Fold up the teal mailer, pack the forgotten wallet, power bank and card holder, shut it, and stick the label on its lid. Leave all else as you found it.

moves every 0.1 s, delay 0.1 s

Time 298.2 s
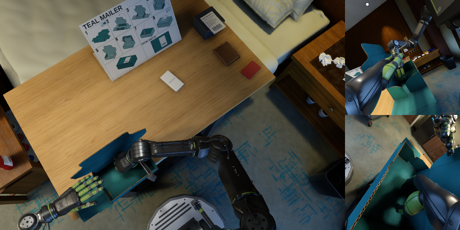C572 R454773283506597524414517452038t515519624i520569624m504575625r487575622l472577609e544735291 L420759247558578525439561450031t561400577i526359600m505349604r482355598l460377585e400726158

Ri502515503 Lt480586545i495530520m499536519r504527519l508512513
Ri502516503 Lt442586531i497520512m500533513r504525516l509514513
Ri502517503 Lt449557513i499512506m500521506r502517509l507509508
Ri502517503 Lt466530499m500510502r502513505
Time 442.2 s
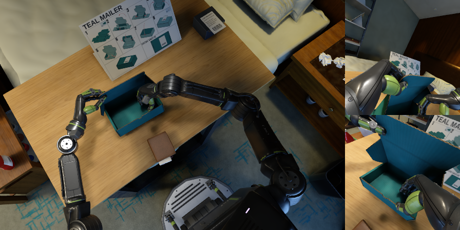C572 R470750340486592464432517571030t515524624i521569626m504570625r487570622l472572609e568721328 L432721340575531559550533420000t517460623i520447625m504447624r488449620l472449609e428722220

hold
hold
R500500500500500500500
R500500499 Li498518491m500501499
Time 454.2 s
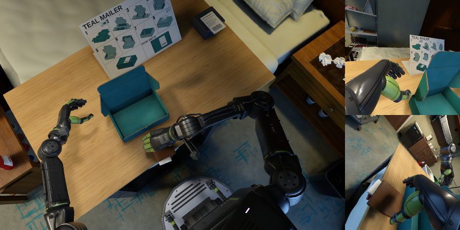C572 R487755301488597521410498457096t515488623i521606624m504606625r487606622l472604602e582721330 L412738331560564548553513416047t515484625i521422626m504422626r487421622l473419609e423705217

hold
hold
hold
hold
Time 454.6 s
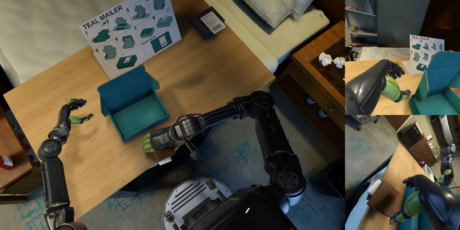C572 R487755301488597521410498457096t515488623i521606624m504606625r487606622l472604602e582721330 L412738331560564548553513416047t515484625i521422626m504422626r487421622l473419609e423705217

hold
hold
hold
hold
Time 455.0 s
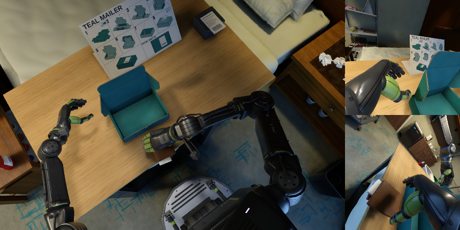C572 R487755301488597521410498457096t515488623i521606624m504606625r487606622l472604602e582721330 L412738331560564548553513416047t515484625i521422626m504422626r487421622l473419609e423705217

hold
hold
hold
hold
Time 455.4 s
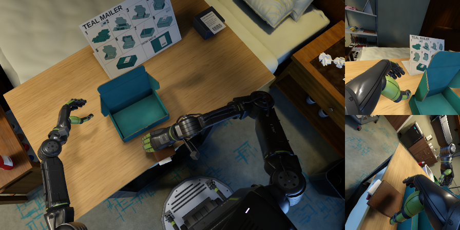C572 R487755301488597521410498457096t515488623i521606624m504606625r487606622l472604602e582721330 L412738331560564548553513416047t515484625i521422626m504422626r487421622l473419609e423705217

hold
hold
hold
hold
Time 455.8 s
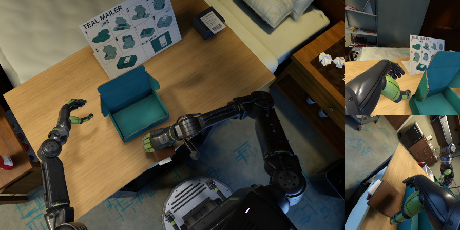C572 R487755301488597521410498457096t515488623i521606624m504606625r487606622l472604602e582721330 L412738331560564548553513416047t515484625i521422626m504422626r487421622l473419609e423705217

hold
hold
hold
hold
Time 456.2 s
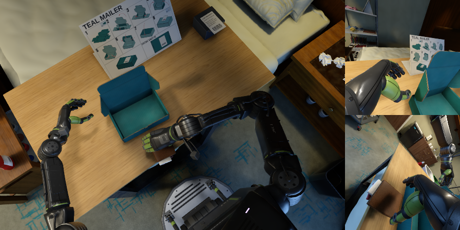C572 R487755301488597521410498457096t515488623i521606624m504606625r487606622l472604602e582721330 L412738331560564548553513416047t515484625i521422626m504422626r487421622l473419609e423705217

hold
hold
hold
hold
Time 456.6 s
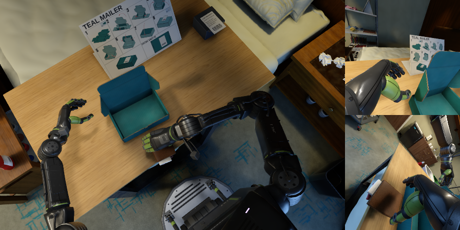C572 R487755301488597521410498457096t515488623i521606624m504606625r487606622l472604602e582721330 L412738331560564548553513416047t515484625i521422626m504422626r487421622l473419609e423705217

hold
hold
hold
hold
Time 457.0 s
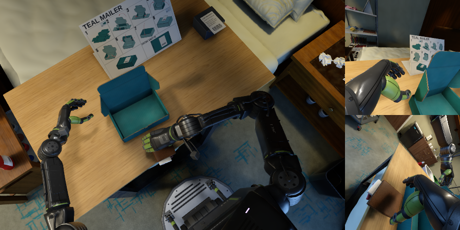C572 R487755301488597521410498457096t515488623i521606624m504606625r487606622l472604602e582721330 L412738331560564548553513416047t515484625i521422626m504422626r487421622l473419609e423705217

hold
hold
hold
hold
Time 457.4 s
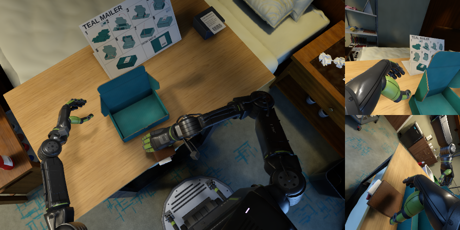C572 R487755301488597521410498457096t515488623i521606624m504606625r487606622l472604602e582721330 L412738331560564548553513416047t515484625i521422626m504422626r487421622l473419609e423705217

hold
hold
hold
hold
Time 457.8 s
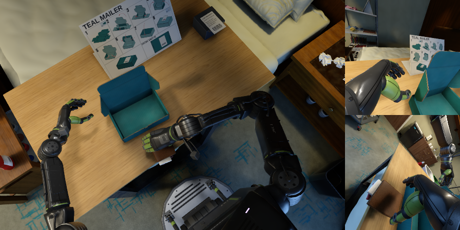C572 R487755301488597521410498457096t515488623i521606624m504606625r487606622l472604602e582721330 L412738331560564548553513416047t515484625i521422626m504422626r487421622l473419609e423705217

hold
hold
hold
hold
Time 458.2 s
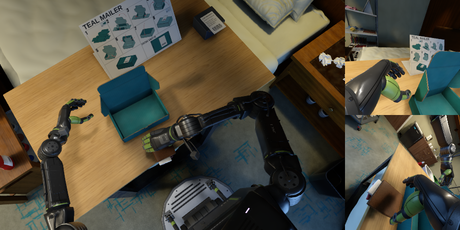C572 R487755301488597521410498457096t515488623i521606624m504606625r487606622l472604602e582721330 L412738331560564548553513416047t515484625i521422626m504422626r487421622l473419609e423705217

hold
hold
hold
hold
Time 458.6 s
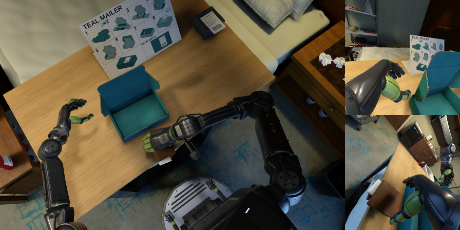C572 R487755301488597521410498457096t515488623i521606624m504606625r487606622l472604602e582721330 L412738331560564548553513416047t515484625i521422626m504422626r487421622l473419609e423705217

hold
hold
hold
hold
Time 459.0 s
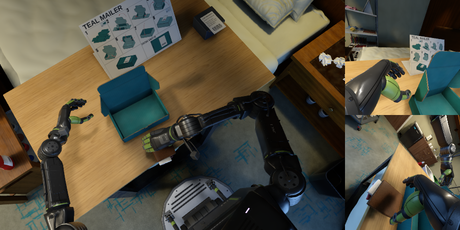C572 R487755301488597521410498457096t515488623i521606624m504606625r487606622l472604602e582721330 L412738331560564548553513416047t515484625i521422626m504422626r487421622l473419609e423705217

hold
hold
hold
hold
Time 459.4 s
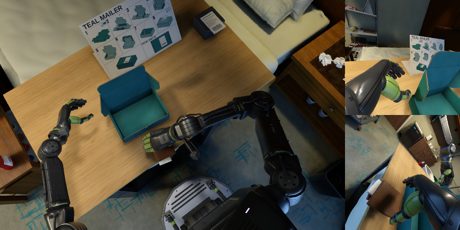C572 R487755301488597521410498457096t515488623i521606624m504606625r487606622l472604602e582721330 L412738331560564548553513416047t515484625i521422626m504422626r487421622l473419609e423705217

hold
hold
hold
hold
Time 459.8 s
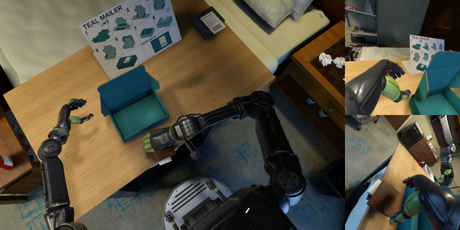C572 R487755301488597521410498457096t515488623i521606624m504606625r487606622l472604602e582721330 L412738331560564548553513416047t515484625i521422626m504422626r487421622l473419609e423705217

hold
hold
R502511499
R502523499
